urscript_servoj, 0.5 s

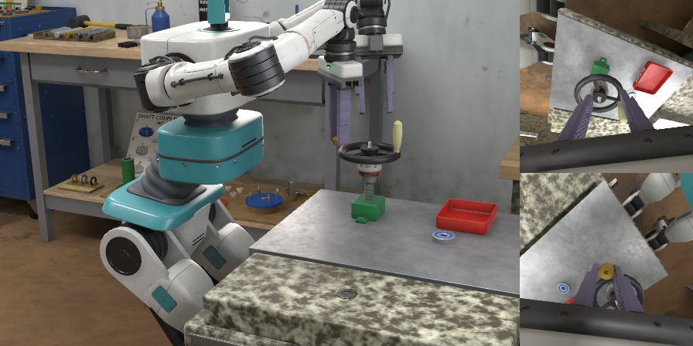R joints 104 27 -80 106 -74 102 -139, 386 -74 207, 1 0 -100, -67 75 0, 29. L joints 124 44 -101 114 115 -71 6, 419 85 237, 17 -33 -93, 89 45 0, 53. Torso joints 203. Base. Camera 901 -1628 648, -39 87 -30, 91 41 -2
servoj([1.8104, 0.4656, -1.3947, 1.8584, -1.2872, 1.7716, -2.4292]) # right
rq_move(197) # right
servoj([2.1577, 0.7673, -1.7567, 1.9932, 2.0050, -1.2354, 0.1022]) # left
rq_move(150) # left
set_torso([0.203])
set_base([0.000, 0.000, 0.0000])

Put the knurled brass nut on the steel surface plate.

servoj([1.6321, 0.7305, -1.4819, 2.1550, -1.4616, 1.6556, -2.4383]) # right
rq_move(255) # right
servoj([2.0922, 0.5902, -1.7907, 1.9710, 1.9074, -1.1077, 0.2391]) # left
set_base([0.000, 0.000, 0.0001])
